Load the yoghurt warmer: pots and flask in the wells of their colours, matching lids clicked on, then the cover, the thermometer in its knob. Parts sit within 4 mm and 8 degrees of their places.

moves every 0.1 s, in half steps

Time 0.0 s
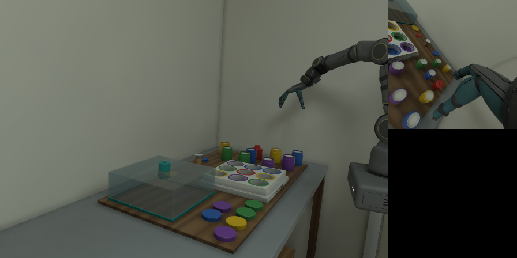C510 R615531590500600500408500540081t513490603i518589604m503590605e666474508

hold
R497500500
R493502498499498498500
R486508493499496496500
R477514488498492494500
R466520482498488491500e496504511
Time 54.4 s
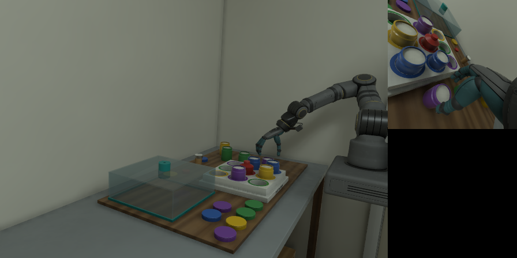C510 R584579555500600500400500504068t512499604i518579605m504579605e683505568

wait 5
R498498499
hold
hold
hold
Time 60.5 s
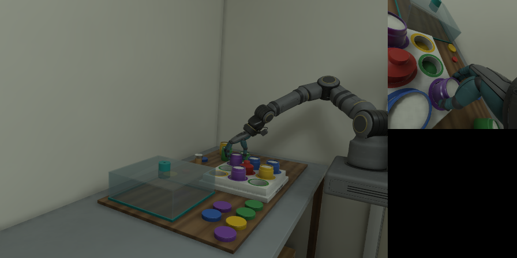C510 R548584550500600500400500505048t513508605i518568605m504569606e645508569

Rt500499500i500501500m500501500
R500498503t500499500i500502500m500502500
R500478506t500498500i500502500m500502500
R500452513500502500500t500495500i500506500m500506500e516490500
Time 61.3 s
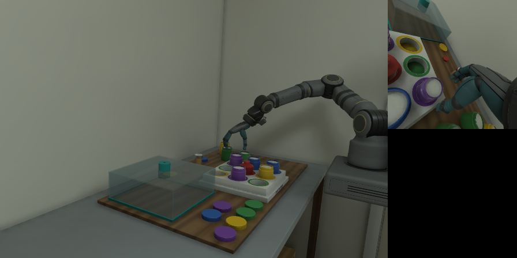C510 R548574556500600500400500509062t513501605i518576606m503576606e649507570

R494488650500530500500e508524515
R493508657500532500500i499501500e500534516
R495518658500532500500
R494522659500532500500
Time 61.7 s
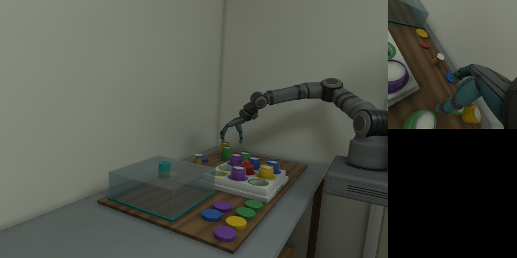C510 R547572582500600499404500526067t513499605i518579606m503579606e650511572

R494524659502532501500
R494524659503532500500
R492524658503532500500e453560503
R493522654503530500500
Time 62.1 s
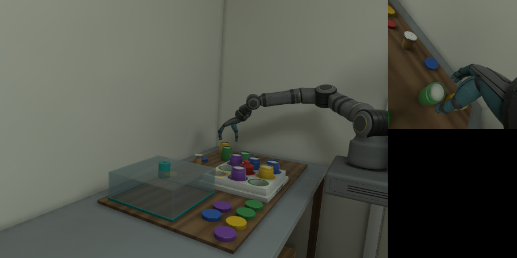C510 R546576606500600499409500542067t513499605i517579606m503579606e645518573

R494524634502526501500
R496522607502520501500
R499516567502514501500
R499508536
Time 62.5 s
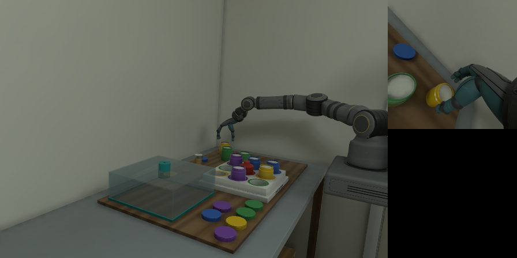C510 R545579624500600499415500553067t513499605i517579606m503579606e636527572

hold
hold
hold
hold
R498510499
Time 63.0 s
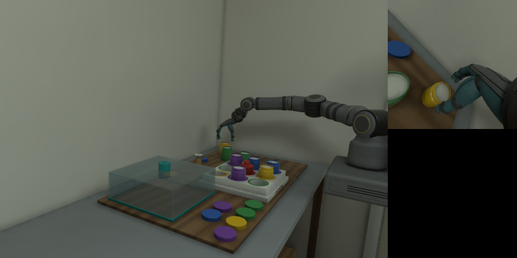C510 R545580626500600500416500554067t513499605i517579606m503579606e635528572

R497522497
R497544497
R498556499t500501500i500498500m500498500
R500550500t500504500i500496500m500496500
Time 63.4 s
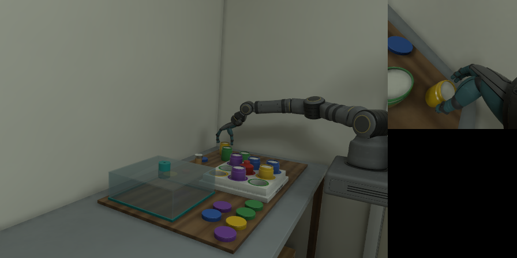C510 R545586626500600500416500554066t513500605i517578606m503578606e634530572

R502534501m500496500
Rt500503500i500496500m500495500
Rt500503500i500496500m500495500
R500502500t500503500i500496500m500495500
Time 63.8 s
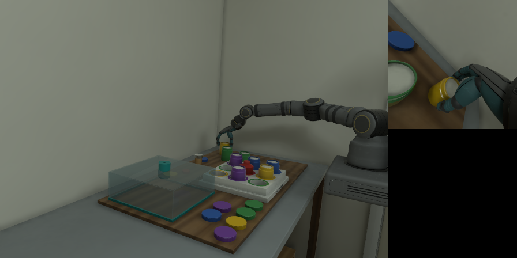C510 R545589626500600500416500554056t513504605i517573606m503572606e634532572

Rt500503500i500496500m500495500
Rt500503500i500496500m500495500
Rt500503500i500496500m500498500
Rt500500499i500496500m500500499
Rt500499500i500495500
Rt500504500i500498500m500497499
R500494500t500513499i500494499m500495499
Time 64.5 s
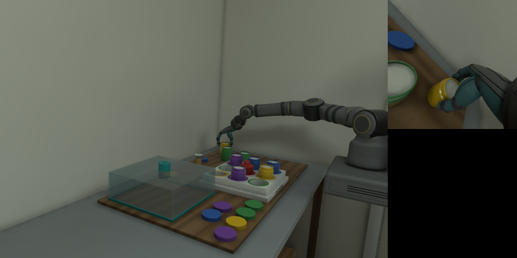C510 R545589626500600500416500554051t513505604i517567606m503569605e634532572

R500478500t501522498i500490498m500493499
R500454497t501522498i500488498m500493499
R497420482501498498500t501522497i500486498m500491499
R495394462501494498500m500490499e518444500
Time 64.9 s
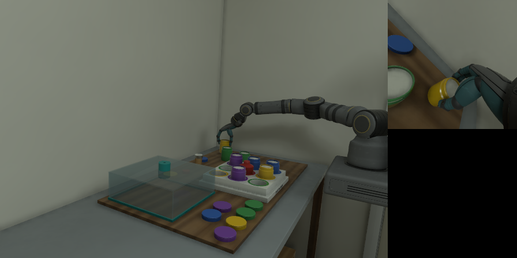C510 R545586626500600500416500554047t513508605i518567605m503568605e635529572

R490388431498490499500
R486398402498484499500
R483422378500482500500
R480446363500478500500e526442494
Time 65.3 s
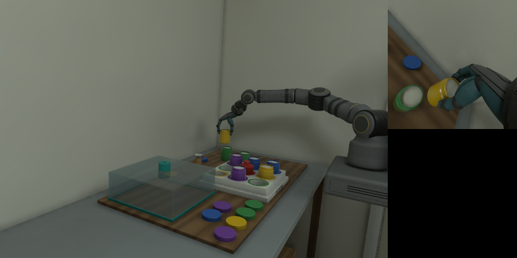C510 R542569613500600500412500548047t513508605i518567605m503567606e639519571

R479468354500478500500e521452491
R477484350498476499500
R479492349498476499500
R477496347498476499500
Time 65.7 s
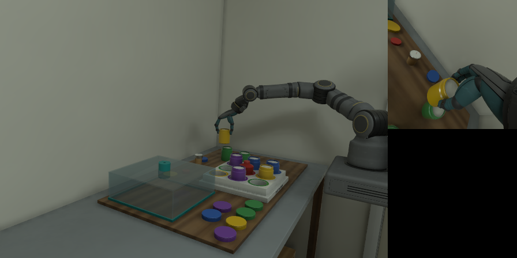C510 R539565590500600501407500538047t513508605i518567605m503567606e641512570

R477500347500476500500e487472481
R477500347500478500500e480478480
R477500347500476500500
R479500349498478499500
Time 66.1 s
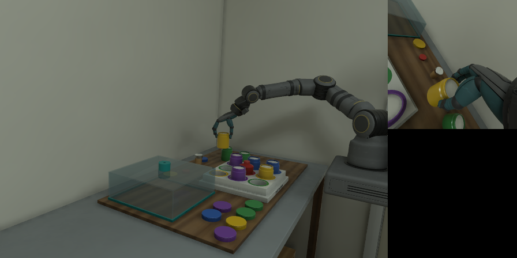C510 R535565567500600501403500526047t513508605i518567605m503567606e638508566

R477500347497476500500
R477500350497476500500e457490467
R477504350499476502500e453496466
R477508350500476500500e449502462
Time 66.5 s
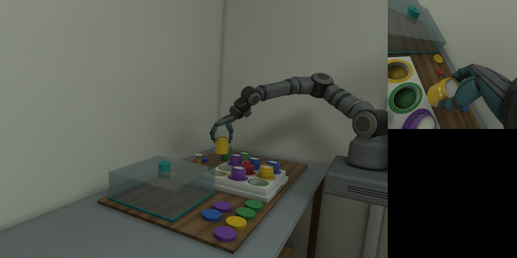C510 R531565544500600500401500514047t513508605i518567605m503567606e632506561

R478518353500478500500e444508461
R480530360500478500500
R484542389500484500500
R489546423500488500500
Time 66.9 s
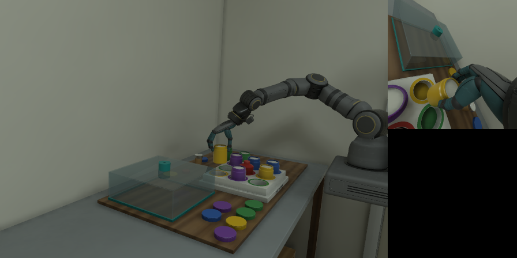C510 R527569522501600501400500502047t513508605i518567605m503567606e624507555

R494538458t502522497i498486498m502491497
R498528480
R501516496
hold
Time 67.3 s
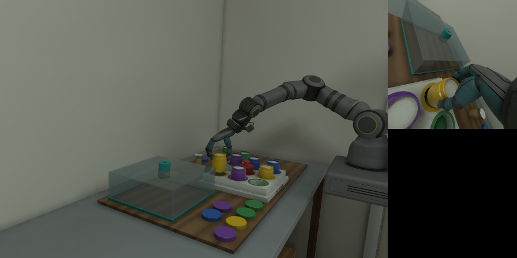C510 R526575517501600501400501500047t514508605i517566605m504567605e621509553

R502502501
hold
hold
hold
R499504502
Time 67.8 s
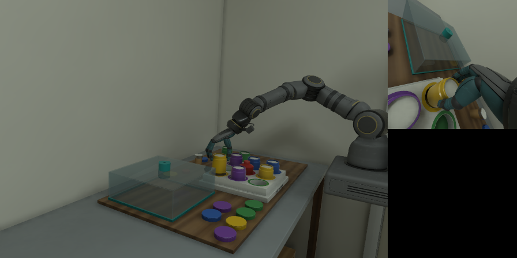C510 R526575517501600501400501500047t514507605i517566605m504567605e621509553

R499510502
R499522502
R499532502
R502536501
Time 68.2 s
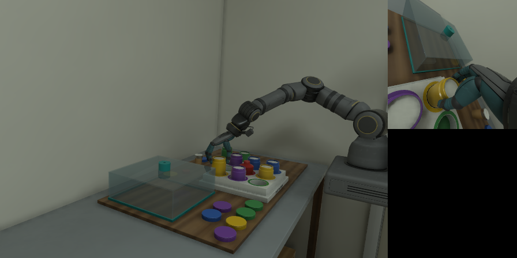C510 R526579517501600501400501500047t514507605i517566605m504567605e620510553

R502536501
R502526501
R502518501t500517498i499490498m500493498
R500510500t500506500i500497500m500498500
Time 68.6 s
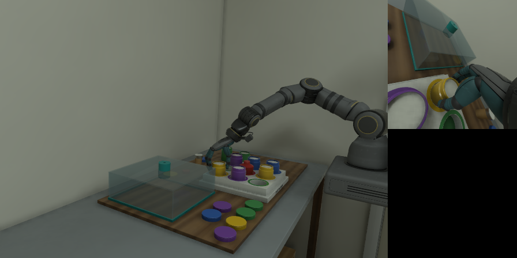C510 R526583517500600501400500500047t513507605i517566605m503567605e619511553

R500506500t500499500i500501500m500501500
Rt500499500
R502500501t500499500i500502500m501502500
R500478503t500499500i500503500m500503500e506498505
